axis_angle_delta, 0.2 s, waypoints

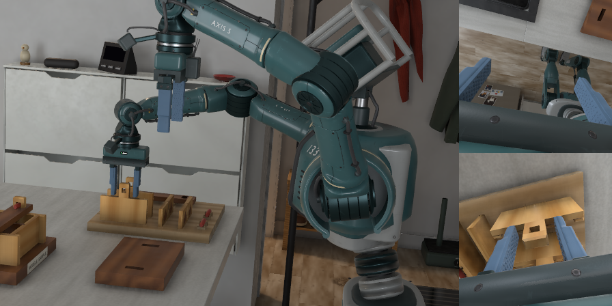R 597 -228 1015, 0 -1 -100, 100 -1 0, 48. L 378 335 1313, 0 0 -100, 0 -100 0, 110. Base. Camera 124 1651 1545, 11 -97 -21, -99 -12 7

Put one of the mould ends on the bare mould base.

right position: 0.0 0.0 0.0; gripper: 0.8
left position: 0.0 0.0 0.0
base: 0.0 0.0 0.0
